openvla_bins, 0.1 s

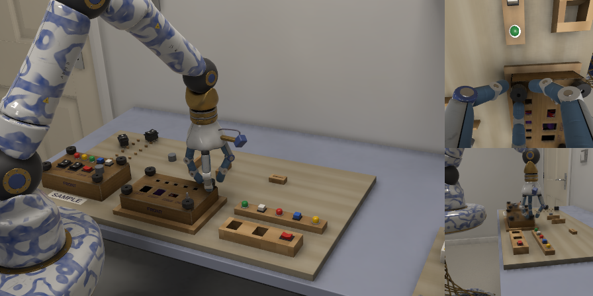R -29 72 1409, 7 90 44, -88 26 -40, 35, tips 0 -25 146, 22 12 146, -22 13 147. Base. Camera 766, -7 -90 -44

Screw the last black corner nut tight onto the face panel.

128 128 128 128 128 128 63 128 128 128 128 128 128 128 128 128 128 128 128
